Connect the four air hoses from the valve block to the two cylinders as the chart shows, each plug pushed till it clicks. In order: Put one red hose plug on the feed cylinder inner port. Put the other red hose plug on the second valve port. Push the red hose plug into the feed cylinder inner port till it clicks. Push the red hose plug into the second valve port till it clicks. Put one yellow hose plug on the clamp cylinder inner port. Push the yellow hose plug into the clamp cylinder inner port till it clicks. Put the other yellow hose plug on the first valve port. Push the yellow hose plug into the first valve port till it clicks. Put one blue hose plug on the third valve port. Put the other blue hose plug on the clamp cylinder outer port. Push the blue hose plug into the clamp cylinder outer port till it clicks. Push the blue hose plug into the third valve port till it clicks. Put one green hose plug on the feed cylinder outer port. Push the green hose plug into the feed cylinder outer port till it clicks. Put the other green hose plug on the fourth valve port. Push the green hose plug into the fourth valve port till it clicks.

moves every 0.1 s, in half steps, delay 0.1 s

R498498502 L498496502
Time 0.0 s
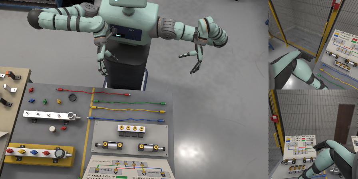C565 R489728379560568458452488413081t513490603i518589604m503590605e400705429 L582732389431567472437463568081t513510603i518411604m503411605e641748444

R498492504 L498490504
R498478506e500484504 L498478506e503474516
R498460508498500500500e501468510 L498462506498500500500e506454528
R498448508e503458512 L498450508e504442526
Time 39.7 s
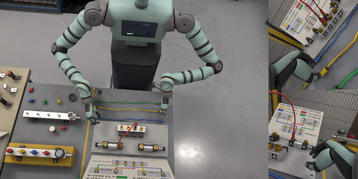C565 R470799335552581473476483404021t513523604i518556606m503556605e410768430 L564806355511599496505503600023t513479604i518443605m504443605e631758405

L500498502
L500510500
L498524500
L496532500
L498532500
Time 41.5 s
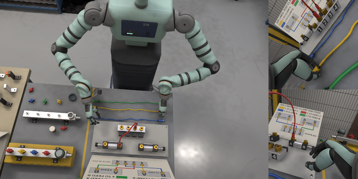C565 R470799335552581473476483404021t513523604i518556606m503556605e410768430 L563815355511599496505503600013t512475605i518449605m504450606e629762407

Lt501493498i500502499m500503498
Lt502485495i500507497m500506497
Lt503477492i499511495m500508497
Lt503477491i499512495m500508497
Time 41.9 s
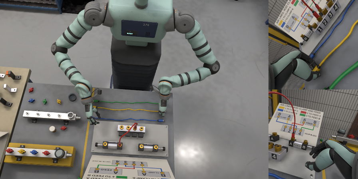C565 R470799335552581473476483404021t513523604i518556606m503556605e410768430 L563815355511599496505503600011t513474604i518450605m504450605e629763407

hold
L500496500i500512495
L502482502498498506500t502479492e508488497
L502464502495496512500i500513495
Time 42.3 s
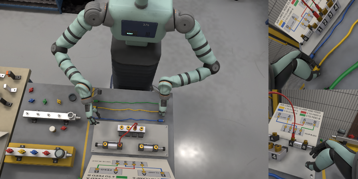C565 R470799335552581473476483404021t513523604i518556606m503556605e410769430 L563814354509599496504504600010t513473604i518450605m503450605e630761406

L500450498495494520500
L499444492492492526500
L493448485492490529500
L490456477492490531500
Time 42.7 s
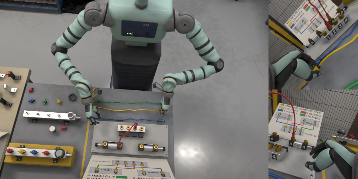C565 R470799335552581473476483404021t513523604i518556606m503556605e409769430 L562803352492599490497509600010t513473604i518450605m503450605e634758408

L486466471490490531500
L484476465490488531500
L483482463490488533500
L481486463490490533500e492514503
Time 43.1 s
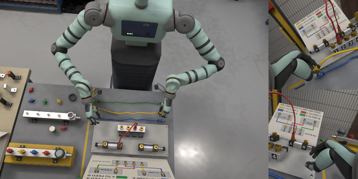C565 R470799335552581473476483404021t513523604i518556606m503556605e409769430 L558797344469593482485514598010t513473604i518450605m503450605e635759410

L479488462490490533500e488516501
L479488460490488531500
L479488460490488531500
L479490460490488533500
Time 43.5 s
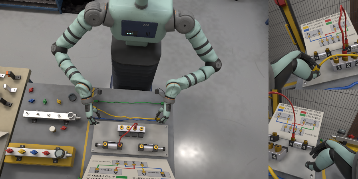C565 R470799335552581473476483404021t513523604i518556606m503556605e409769430 L552795334450582472473516595010t513473604i518450605m503450605e631764410

L481490461490488533500
L479490460490488531500
L477488460490488531500
L479488462490488533500
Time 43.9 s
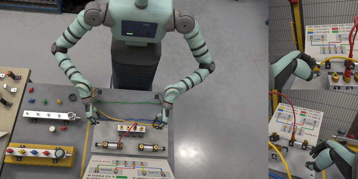C565 R470799335552581473476483404021t513523604i518556606m503556605e409769430 L547793324434565462461515591010t513473604i518450605m503450605e624772411

L479490462490488533500e456532503
L477490460490488531500
L477490460490488531500
L477490460490488533500
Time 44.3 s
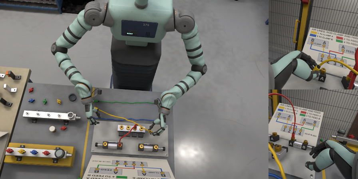C565 R470799335552581473476483404021t513523604i518556606m503556605e410768430 L542790315424544452451510586010t512473604i518450605m503450606e613779411

L477490460490488533500
L477492460490488531500
L475498462490488529500
L473506462492490528500
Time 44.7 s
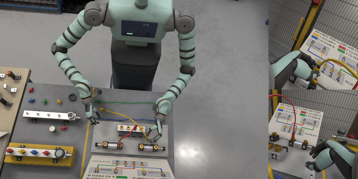C565 R470799335552581473476483404021t513523604i518556606m503556605e410768430 L537788305421521443442504582010t512473604i518450605m503450606e596785412

L474516470495492520500
L477526480497494510500
L487520491
L494506500
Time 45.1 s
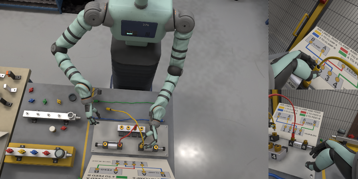C565 R469799335552581473476483404021t513523604i518556606m503556605e410768430 L532793300421512440439500579010t512473604i518450605m503450606e581787412

L500498502
hold
hold
hold
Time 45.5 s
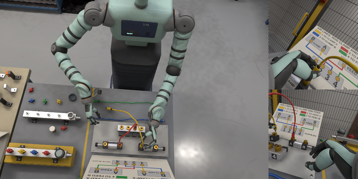C565 R469799335552581473476483404021t513523604i518556606m503556605e410768430 L532793300421512439439500579010t512473604i518450605m503450606e580787412

hold
hold
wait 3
Lm501509496
hold
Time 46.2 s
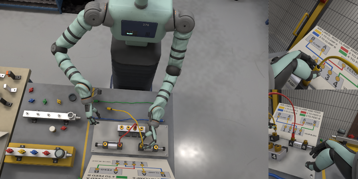C565 R469799335552581473476483404021t513523604i518556606m503556605e410768430 L532793300422512439439500579010t512473604i518450605m503450606e580787412

hold
L504496502506500500500
L506496502510500499500e539490481
L506498502512500497500
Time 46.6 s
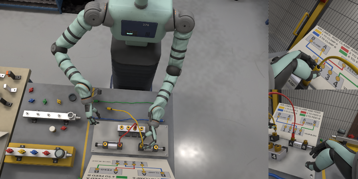C565 R469799335552581473476483404021t513523604i518556606m503556605e410768430 L532793300422514440439498579010t512473604i518451605m504450606e584786410

L506500502512500497500
L502500502
L500504502
L500506502
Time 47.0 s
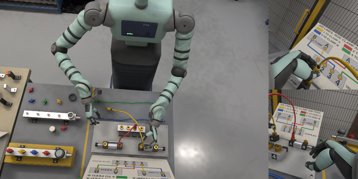C565 R470799335552581473476483404021t513523604i518556606m503556605e410769430 L532794300422519441439494579010t512473604i518451605m504450606e587785409

L502508502
hold
L502500502t504479492
hold
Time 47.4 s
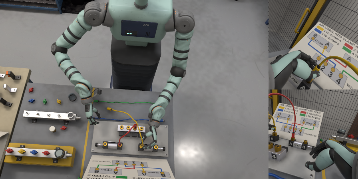C565 R469799335552581473476483404021t513523604i518556606m503556605e410769430 L532796300422519441439494579010t512473604i518451605m504450606e587785409

hold
hold
L500500502
L500504502
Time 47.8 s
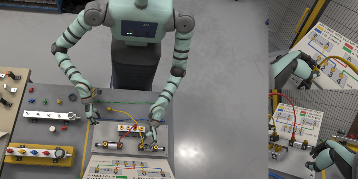C565 R469799335552581473476483404021t513523604i518556606m503556605e410769430 L532796300422519441439494579010t512473604i519450605m504450606e586785409

L500506502
L500508502502500500500
hold
hold
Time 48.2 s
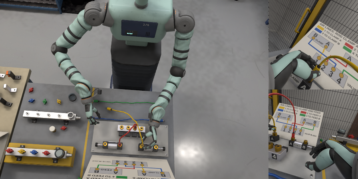C565 R470799335552581473476483404021t513523604i518556606m503556605e410769430 L532797300422519441439494579010t513473604i519450605m504450606e586785409

hold
L500498502t503483494i498510496m500508497
L500496502t501493498i499504499m500503499
L500496502t500501500i500499500m500499500
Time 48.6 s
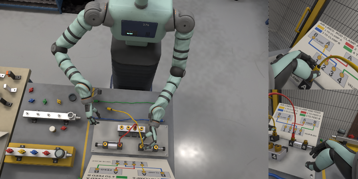C565 R470799335552581473476483404021t513523604i518556606m503556605e410769430 L532797300422519441439494579011t513473604i518450605m504450606e586785409

L500494502t500501500i501499500m500499500
L500490502500500498500t500502500i501498500m500498500
L500484502502500496500t501502500i500498500m500498500
L502482502502500494500t501503500i500497500m500497500
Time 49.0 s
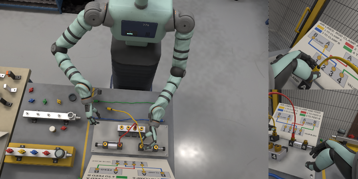C565 R469799335552581473476483404021t513523604i518556606m503556605e409769430 L532796300422521441439494579015t512476605i519448605m504447606e587784409

L502486504502500496500
L500490504502500498500
L502494502t500499500i500499500m500498500
Lt500499500m499499499
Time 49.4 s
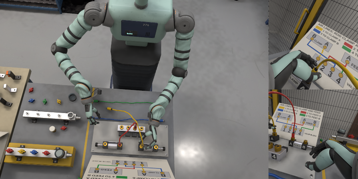C565 R469799335552581473476483404021t513523604i518556606m503556605e409769430 L532794300423524441438494579020t513478605i519446605m505445606e589784408

Li499499500
hold
L502498502t500494500i499504500m500505500
L502498504500502500500m500505500
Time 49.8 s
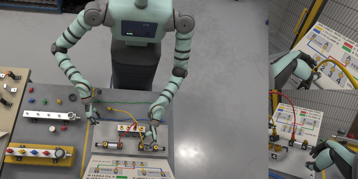C565 R469799335552581473476483404021t513523604i518556606m503556605e409769430 L532794300423524441438494579019t513477605i518446605m504445605e589784408

Lm500505500
L502498504i500504500m500501500
Lt499500499i500504500
Li500504500
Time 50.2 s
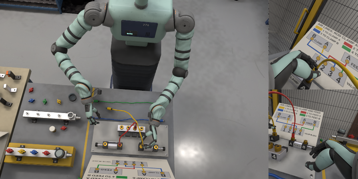C565 R469799335552581473476483404021t513523604i518556606m503556605e410769430 L532794300422524442439494579012t513473605i518451605m504447606e589784408

Li500505500
L502498500i500505500
Lt500501500i500506500
L502500500t500495499i500503499m500503499
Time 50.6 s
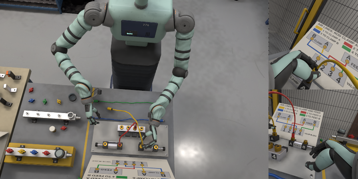C565 R469799335552581473476483404021t513523604i518556606m503556605e410769430 L532794300422524442439494579012t513475604i518454606m504447606e589784408

L502502500t501488497i499506497m500504498
L500506500t501482494i499510494m500506497
L500512500t501481494i499511494m500507497
L502516500m500506498
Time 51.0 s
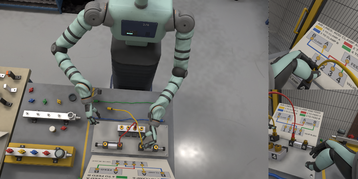C565 R469799335552581473476483404021t513523604i518556606m503556605e410768430 L532795300422523442439494579008t515473604i518455606m504449605e588784408

L504520500
L504524500i498511495
L502522500
hold
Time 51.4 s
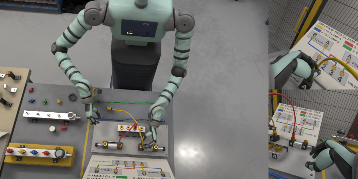C565 R469799335552581473476483404021t513523604i518556606m503556605e410769430 L532797300422523442439495579007t517471604i518454606m504449605e587784408

L502514502
hold
hold
L502506502t497487495i498511495m500506498
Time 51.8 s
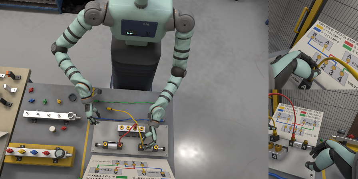C565 R469799335552581473476483404021t513523604i518556606m503556605e410769430 L532797300422523442439495579007t517471604i518454606m503449605e587784408

L502500502t496494498i499504498m500502499
L502498502t496503500i500494499m500497500
L504496504t496507501i500490500m500495500
L508494507t496507500i500490500m500495500
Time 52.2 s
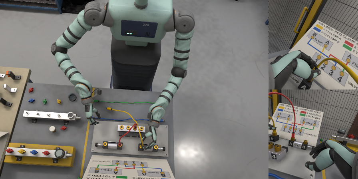C565 R469799335552581473476483404021t513523604i518556606m503556605e410769430 L532796300422524442439494579013t516473604i518450605m503446605e588784408

L511492511t496506500i500493500
L521488518t498503500i500498500m500499500e530500506
L530484524t499500500
L538482529t501499500
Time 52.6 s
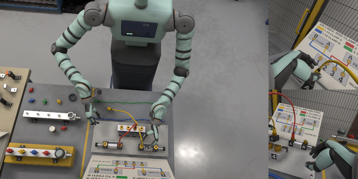C565 R469799335552581473476483404021t513523604i518556606m503556605e409768430 L536795303422524442439494579023t512479604i518443605m503443605e594785410

L540482529t501499500
L525488518
L508494507
hold
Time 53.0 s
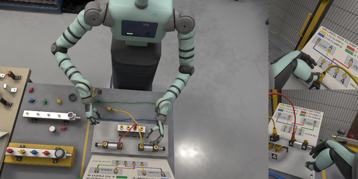C565 R470799335552581473476483404021t513523604i518556606m503556605e409768430 L541792307422524442439494579022t513478604i518444605m503444605e600785413

hold
R506492502 L495492512499504490500t500503500i500497500m500497500
R510486503 L492488524497508480500
R510482501 L490484531496510474500
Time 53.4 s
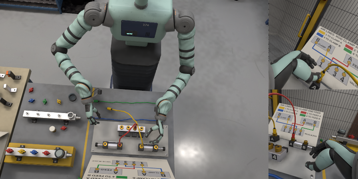C565 R470798335552581473476483404021t513523604i518556606m503556605e410769430 L540792309423530444441499581025t513480604i518442605m503442605e602784413

R512480501 L487484535494510470500
R512480501 L485484537494512468500e531482490
R512478501 L483484537496514468500
R514476501 L481484537496514468500
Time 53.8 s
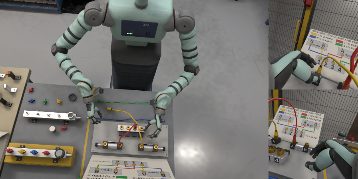C565 R473794334552581473476483404021t513523604i518556606m503556605e410768428 L537789317427546449450516585028t513481604i518441605m503441605e609781412

R516476501 L481486539494512468500
R516474501 L479486539494512468500
R516472501e501490482 L477488538496514468500e511482481
R516472501 L475488538496514466500e508482478
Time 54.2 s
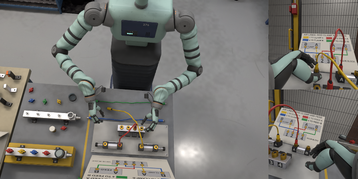C565 R476789334552581473476483404021t513523604i518556606m503556605e411767425 L532787325437562453464530588028t513481604i518441605m503441605e612778410

R516474501 L473490538494512466500e497486480
R516472501 L469490536494512468500
R516472501 L467494538496512468500
R518474501 L463496539496512468500
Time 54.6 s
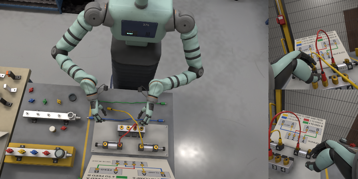C565 R479784334552581473476483404021t513523604i518556606m503556605e412766422 L526787333451575456481540590028t513481604i518441605m503441605e610777406

R518472501 L461498539494514468500
R516472501 L457500539494514468500e470496478
R516474501 L453502541496512468500e460498477
R516476501 L447506540496512468500e449502482
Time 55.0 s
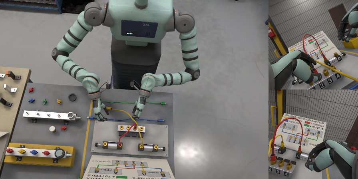C565 R483778334552581473476483404021t513523604i518556606m503556605e413765419 L517788342467584457501546589028t513481604i518441605m503441605e602777402

R514476501 L443510540496512468500e441504486
R514476501 L439512542494512466500e437504487
R512478503 L437514542494512466500e432502491
R512480503 L437514542496512468500e430500495
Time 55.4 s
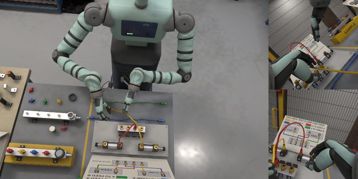C565 R486774334552581473476483404021t513523604i518556606m503556605e415764416 L504791350486589456521546586028t513481604i518441605m503441605e588778399

R512480501 L437514542496512468500e430500497
R512482501 L439516542496512468500e428498499
R512484501 L439516540496512468500
R510484501 L443524536496512470500
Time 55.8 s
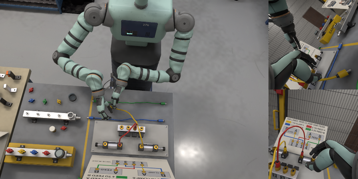C565 R488770334552581473476483404021t513523604i518556606m503556605e416763413 L490795359505589454540541582028t513481604i518441605m503441605e572777400

R510486503 L452534529496510476500
R510486503 L473538512497508484500
R508488503 L492538499
R506492500 L500522498500502498500
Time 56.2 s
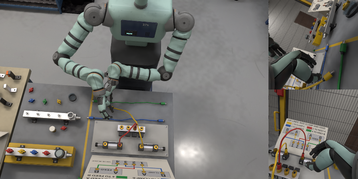C565 R489768334552581473476483404021t513523604i518556606m503556605e417763411 L483804362514586451550536579028t513481604i518441605m503441605e564776401

L502506500
hold
hold
L508508503502502502500e511494491
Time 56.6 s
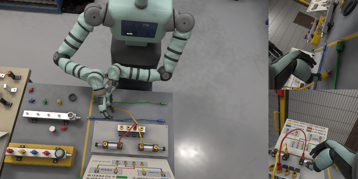C565 R489768334552581473476483404021t513523604i518556606m503556605e417763411 L483805361514586451550536578028t513481604i518441605m503441605e564776401

L514518503504506502500
L512522501504506502500
L508524497502504500500
L504524494502502500500
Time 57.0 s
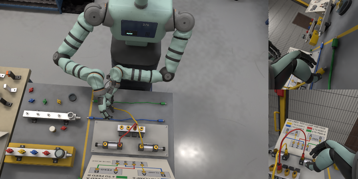C565 R490768334552581473476483404021t513523604i518556606m503556605e417763411 L485811361512587453553535577028t513481604i518441605m503441605e567776399

L502520494
L502510496
hold
hold
